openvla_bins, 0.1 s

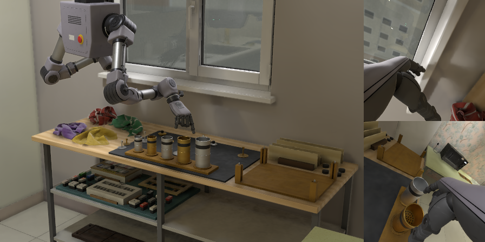R 10 39 2594, 0 96 28, 66 21 -72, 70, tips 15 -10 124, 26 105 125, 5 45 82, -11 40 66, -27 37 59. L -388 -255 3259, -21 61 76, -65 49 -58, 96, tips 15 12 123, 26 -105 124, 5 -106 125, -16 -106 122, -40 -102 103. Base. Camera 970, 1 -96 -28

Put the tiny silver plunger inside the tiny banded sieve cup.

128 128 128 128 128 128 189 128 128 128 128 128 128 128 128 128 128 128 128 128 128 128 128 128 128 128 128 128 255 128 128 128 128 128 128 128 128 128 128 128 128 128 128 128 128 128 128
